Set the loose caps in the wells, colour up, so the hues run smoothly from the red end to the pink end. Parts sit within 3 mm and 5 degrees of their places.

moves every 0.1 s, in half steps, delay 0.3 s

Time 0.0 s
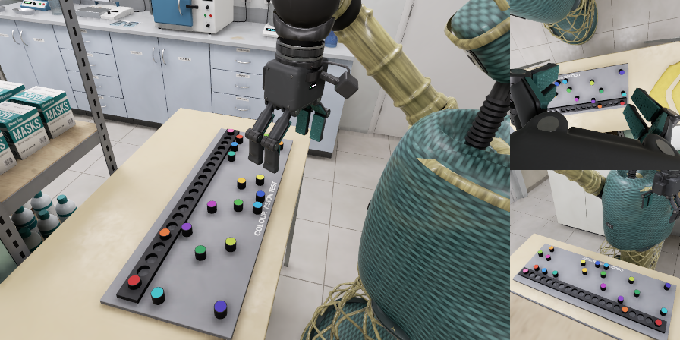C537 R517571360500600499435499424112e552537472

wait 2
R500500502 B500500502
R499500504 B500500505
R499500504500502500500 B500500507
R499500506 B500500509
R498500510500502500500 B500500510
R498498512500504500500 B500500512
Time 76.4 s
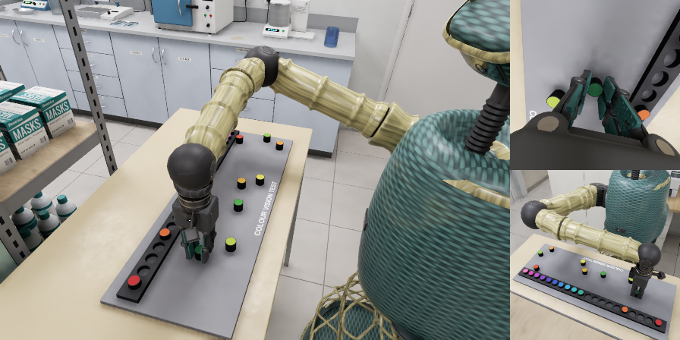C537 R476646368500600500403500524023e508581483

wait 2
R500486500
R499470504
R494458519e510488514
R490456541
R483468570
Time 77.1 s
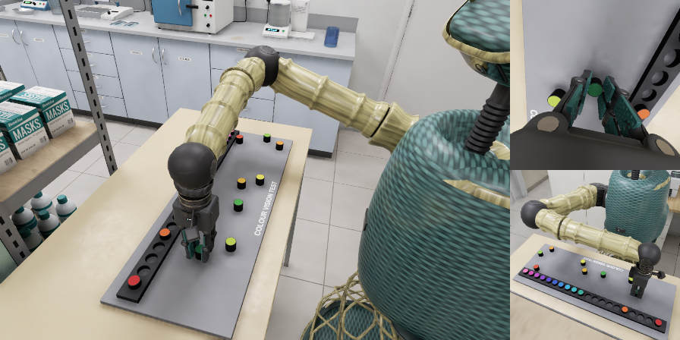C537 R476645368500600500403500524022e508580483

R478484594
R476494605
R474498607e539516576
R474498605e541516575
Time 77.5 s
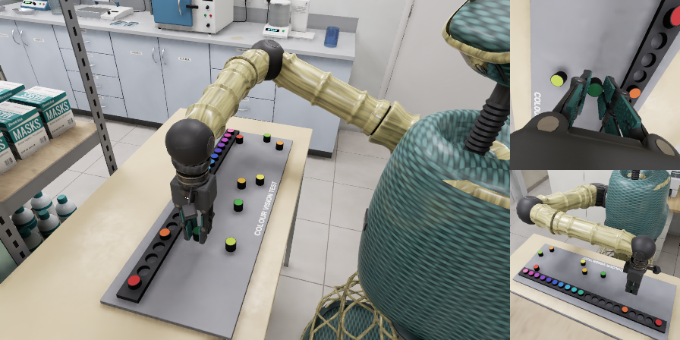C537 R474637377500600500403500524022e512578490

R477500603e542512569
R478500596e540510560
R481504582e534512549
R484514562e524516537
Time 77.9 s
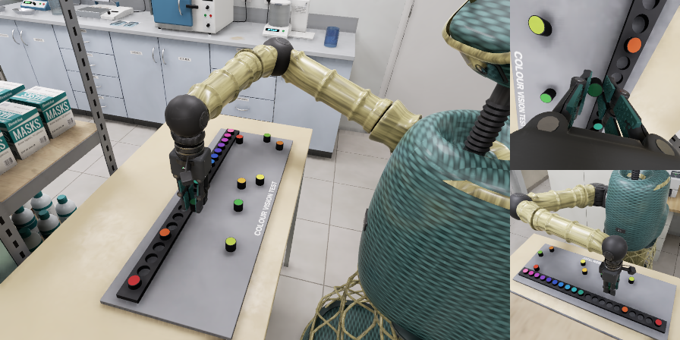C537 R469636397500600500403500524022e520580507

R488522544
R493524525
R498520510
R500512500
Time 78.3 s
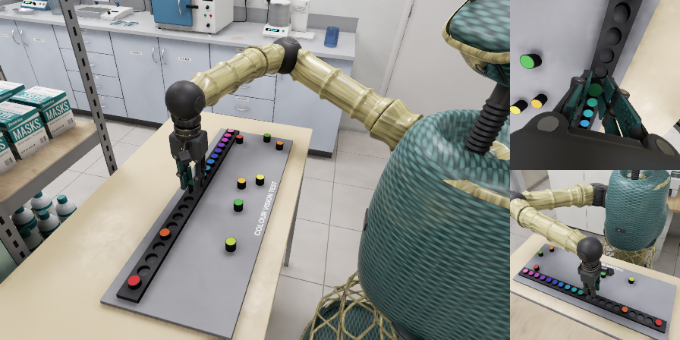C537 R464638418500600500403500524022e528583519

hold
hold
hold
R500508498
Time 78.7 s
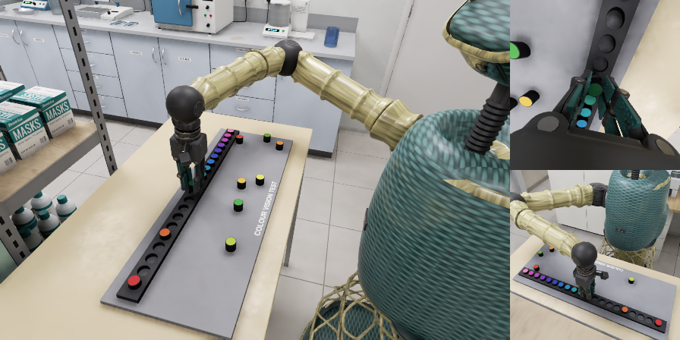C537 R463642421500600500403500524022e529586521

R500516498
R502522498
R502520500
R500512500
hold
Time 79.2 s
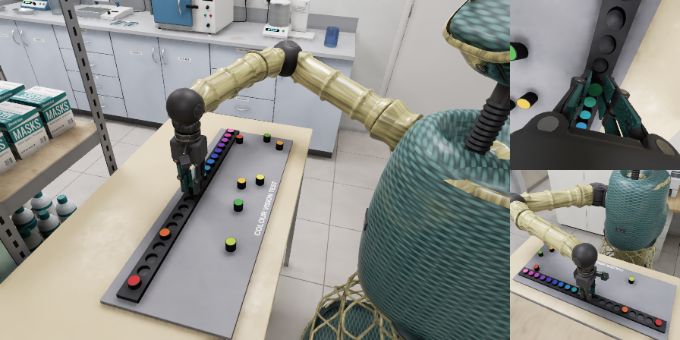C537 R463643421500600500403500524022e528586521

R500500498
hold
R500500500500500500513
hold
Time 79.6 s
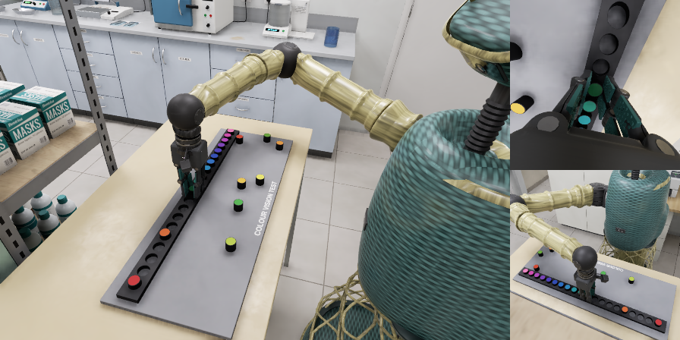C537 R463647421500600500403500524022e528588521

hold
hold
R500496498
R502484498
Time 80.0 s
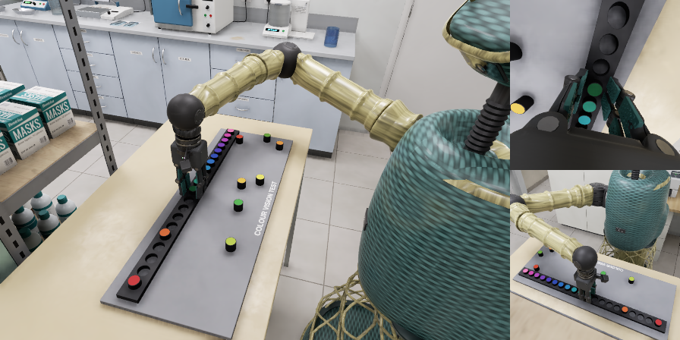C537 R463647421500600500403500524036e528588521

R505472497
R522464492
R546464482e509484504
R572474473
R588490465
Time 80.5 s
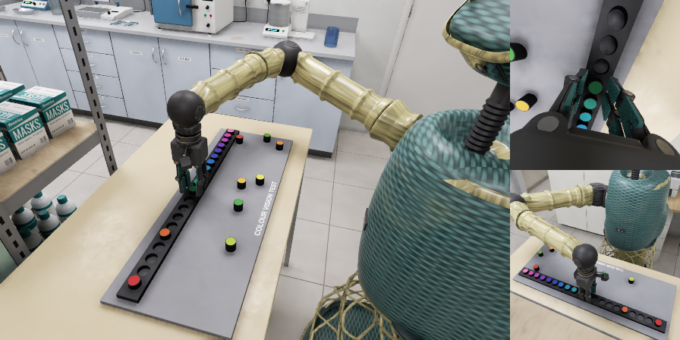C537 R463644421500600500403500524036e529586521

R590500464
R583502469e506494503
R568502474
R553506479
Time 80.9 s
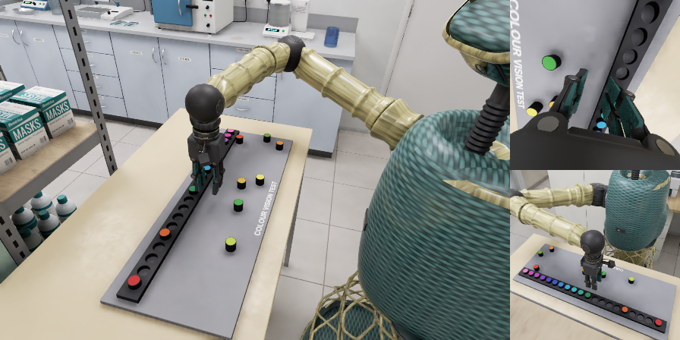C537 R477638416499600501403499524036e531582522

R535510486
R522512492
hold
R502502498500498498500
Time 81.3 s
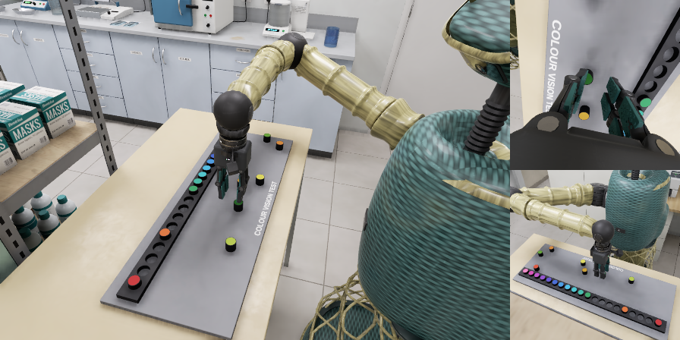C537 R492639410499600501403499524036e532580522

hold
hold
R498514500
R498526500
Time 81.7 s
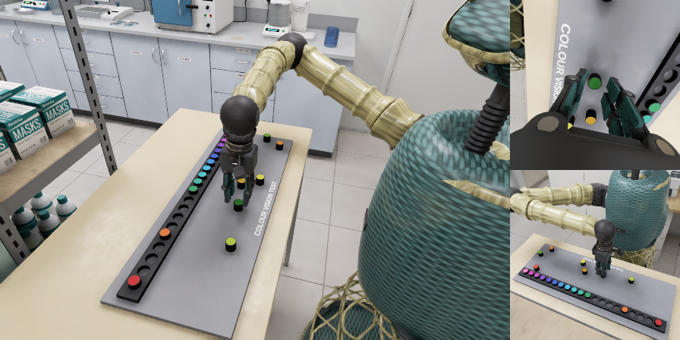C537 R495640409500600500403499524036e532580522

R498528500
R500522500500500500464
hold
hold
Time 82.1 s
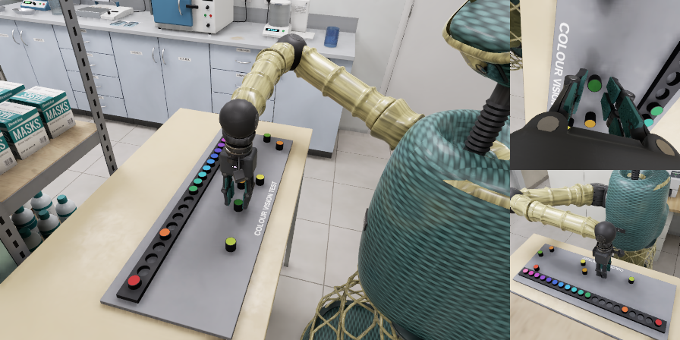C537 R495643409500600501403500523036e531582522

hold
hold
hold
R500488498
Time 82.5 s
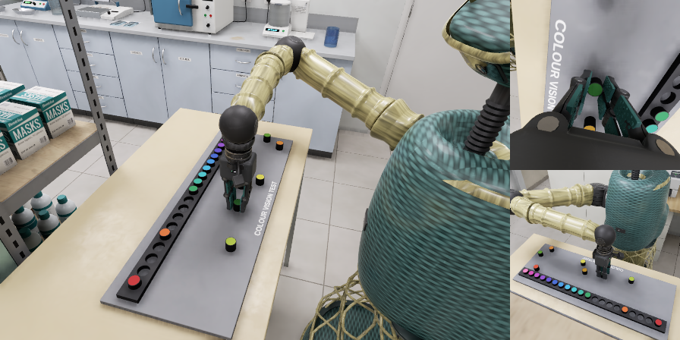C537 R495646409500600501403500523022e531583522

R498474498e502494500
R488460500
R471456503
R444464506
R421480510
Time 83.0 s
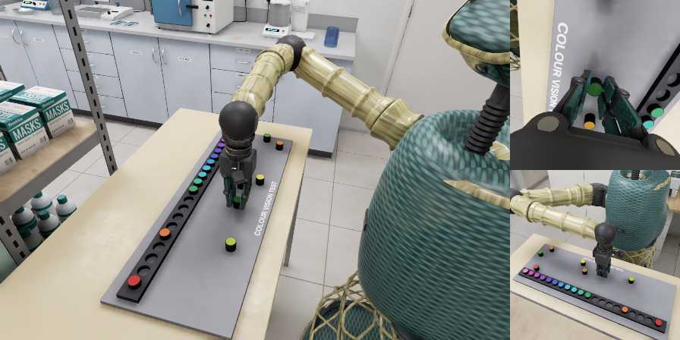C537 R495642409500600500403500523022e531582522

R410494512e479512482
R408500511
R417502509500502502500
R429506507
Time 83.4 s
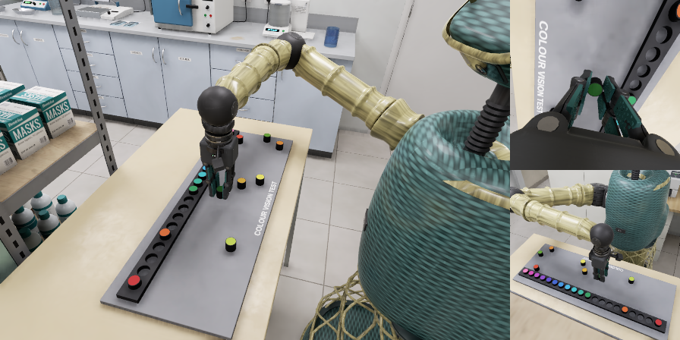C537 R481636410501600501403501523022e530580520

R448516507
R464524506
R481524503
R492518499
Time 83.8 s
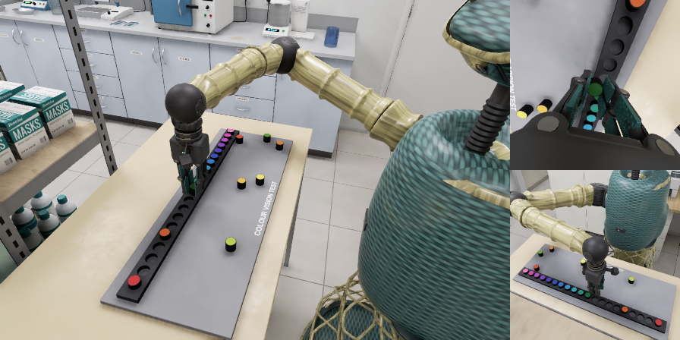C537 R466637412501600500403501524022e525582515

R500510498
hold
hold
hold
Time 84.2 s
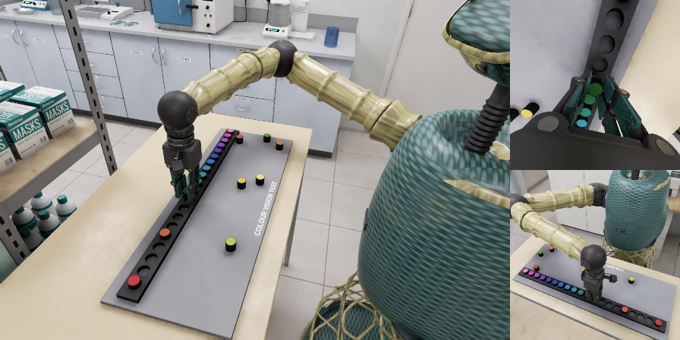C537 R461642413501600500403501524022e524584514

R500508500
R500518500
R500522500
R500520498
R500512498
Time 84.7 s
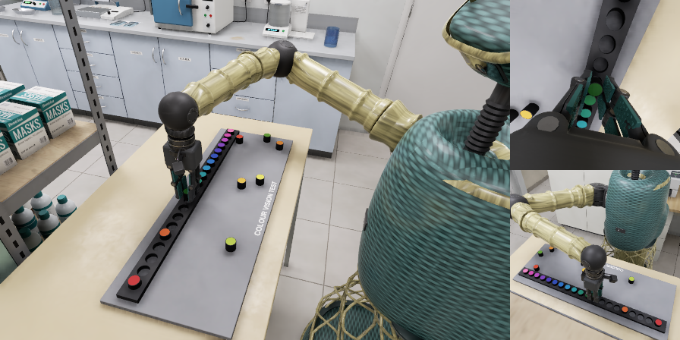C537 R461643413500600500403500524022e524585514

hold
hold
R500500500500500500513
hold
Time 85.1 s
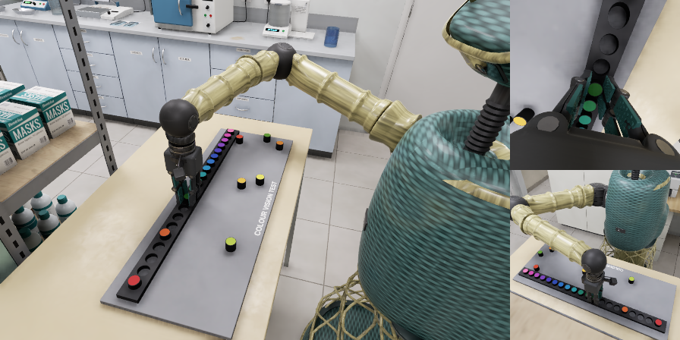C537 R461646413500600500403500524022e523586514

hold
hold
R500492500e500504502
R500480500
